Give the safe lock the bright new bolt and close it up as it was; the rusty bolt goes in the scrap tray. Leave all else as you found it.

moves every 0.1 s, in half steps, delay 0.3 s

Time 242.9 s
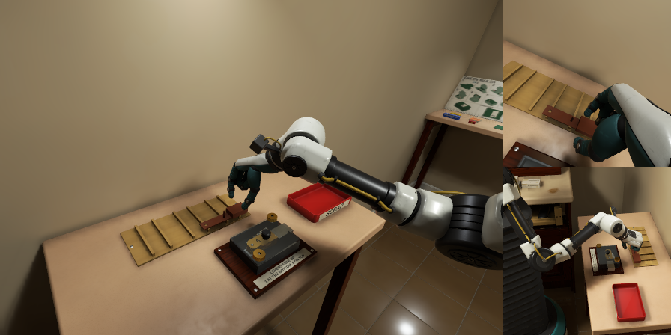C528 R500595383476596483437498578022t514521624i515573626m506544574r490540566l479539559e594565329

hold
hold
hold
hold
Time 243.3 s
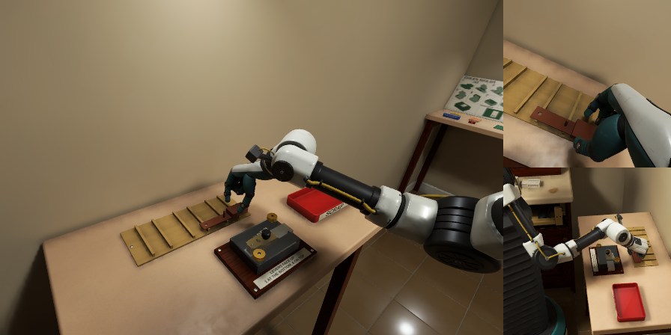C528 R499601386475595483437498578022t514521624i515573626m506544574r490540566l479539559e591566327

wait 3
R501496498
hold
hold
R499504497
R499512497
R498518496
R499516497500502500500
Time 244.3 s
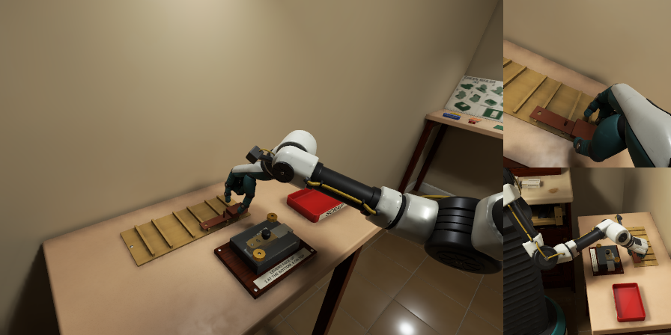C528 R499601386475595483437497578022t514521624i515573626m506544574r490540566l479539559e591566327

hold
hold
hold
Rt501506500i500494500
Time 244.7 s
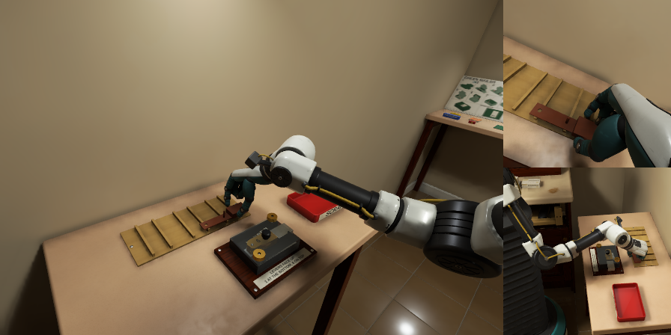C528 R499605386475595483438497578022t514521624i515573626m506544574r490540566l479539559e590567326

Rt501502500i500498500
Rt501508499i501492498m500500499r500500499l500500499
Rt500504500i500499500m500500501r499500500l501500500
Rt500499500
Rt500506499i500493499m500500499r500500499
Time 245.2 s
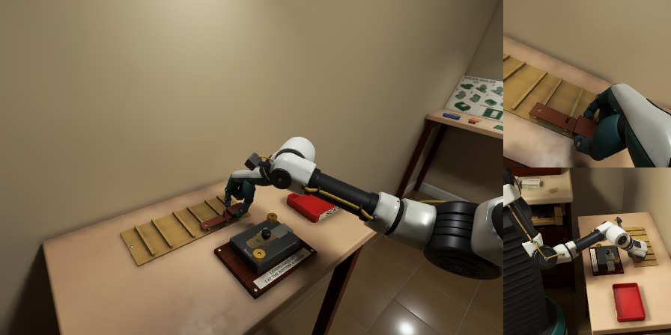C528 R499605386475595483438497578016t515525624i516569625m506544573r490540566l478539559e591567326

Rt501514497i501484496m500500497r500500497l500500497
R499498497t501519495i502480494
Rm500500497r500500497
Rt502520494i503480494m500500497r500500497l501501498
R501496498m500500497l501501498
R501484498m500500497r500500497l501501498
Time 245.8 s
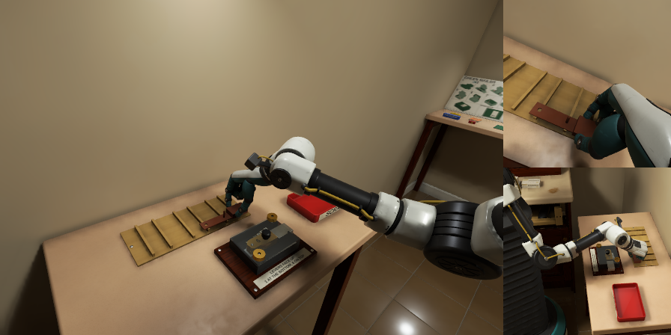C528 R499605386475595483438497578014t515526624i515567625m506544572r490540563l479539557e590567326

R505470503500498500500m500500497r500501497l500500498
R519458514500496500500
R544458527500492500500m500500497r500501498l500500498
R572468544500486500500
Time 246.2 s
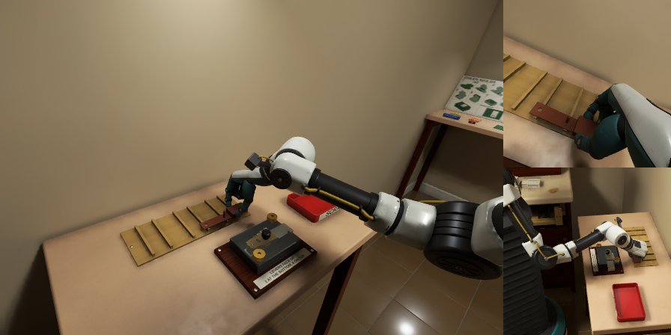C528 R499604386475595483438498578014t515526624i515567625m506544568r490540560l479540554e591566327

R593482555500482500500
R607492559500482500500t501520494m500501498r500501498l500501499
R609496555500484500500
R608494550500486500500
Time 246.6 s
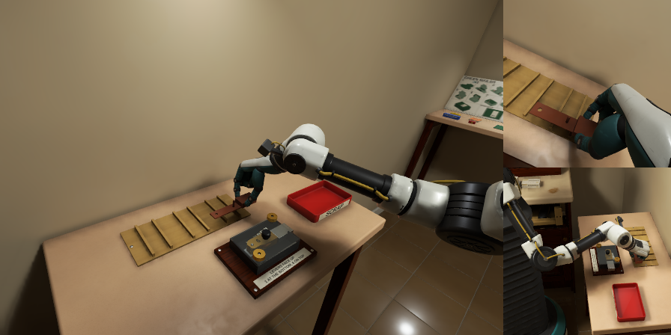C528 R508598392477595482433498574014t515526624i515567625m506544564r490541558l479540552e605554337

R605494543500488500500r499502499
R591492535500492500500
R573492526500494500500
R561492519
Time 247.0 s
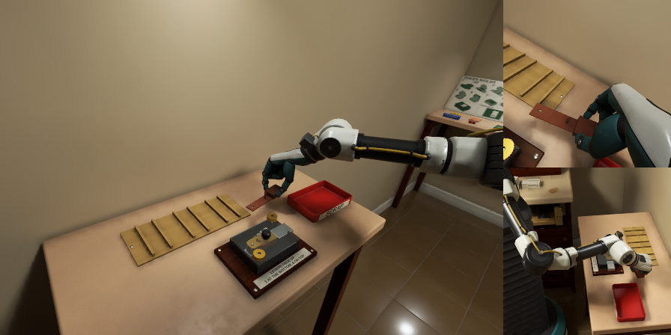C528 R529598404479595479425498566015t514526624i515568625m506545563r490542556l478541551e619530348

R561494516
R559494515
R558494512500498500500
R556492509
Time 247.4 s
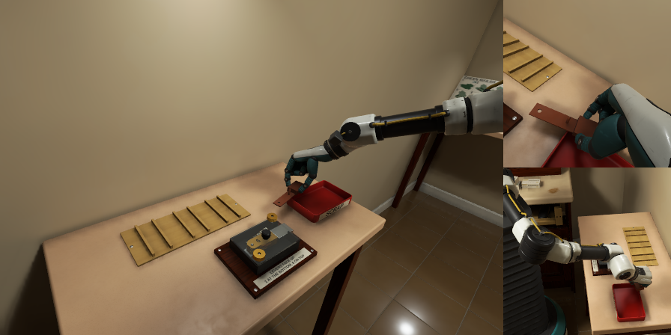C528 R544598409479595479423497563015t514526624i515568625m506545563r490543556l478541551e619510353

R558492510
R566492510498496499500
R571494511
R560496506500496500500
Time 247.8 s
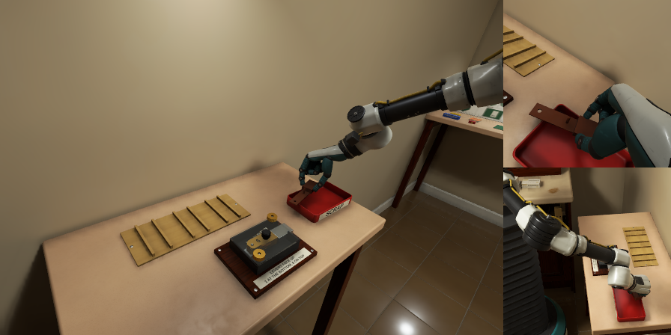C528 R555599413479596479422497563015t514526624i515568625m506545563r490543556l478541551e615502356

R539500501
R520500494500500500500
hold
hold
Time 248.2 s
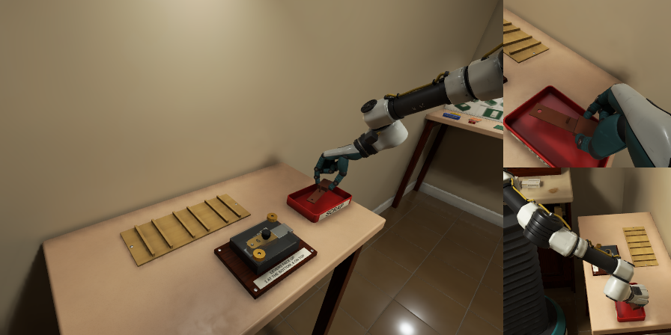C528 R567599416480595478421497561015t514526624i515568625m506545563r490543556l478541551e616504355

hold
hold
hold
R499502494
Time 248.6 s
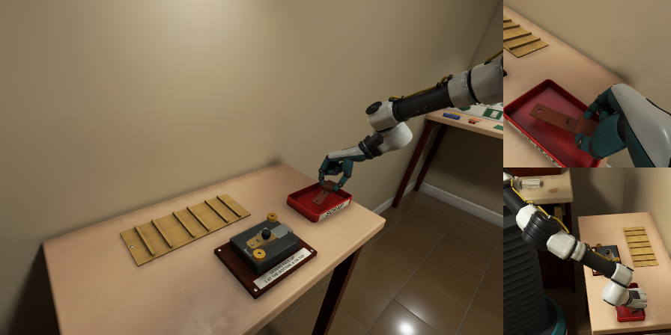C528 R568600416480595478421497561015t514526624i515568625m506545563r490543556l478541551e616504355

R496514495500502500500
R494524494
R496528495
R499524494
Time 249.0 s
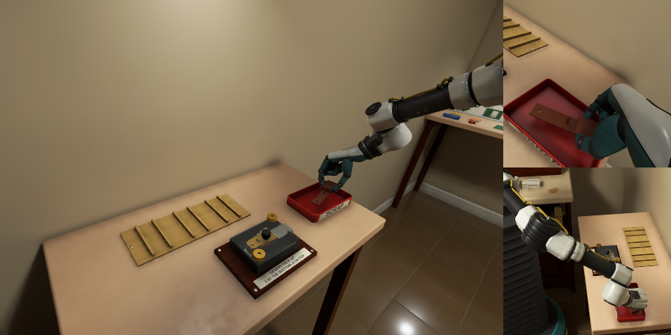C528 R568602417480595478421498561015t514526624i515568625m506545563r490543556l478541551e618508354

R499516494
R499504497
hold
R500498496
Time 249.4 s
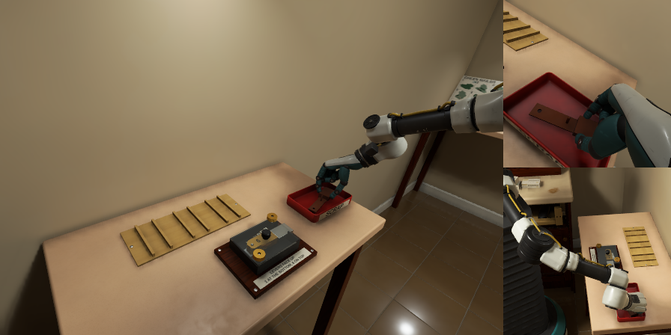C528 R568607416480595478421498562015t514526624i515568625m506545563r490543556l478541551e621518351

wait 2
Rt501510498i501490498
R500496496t499500500i500499500
Rt500498500i500502500
R499494497t500496500i500504500
R499480497t500491500i500509500m500499503r500499502l500500502
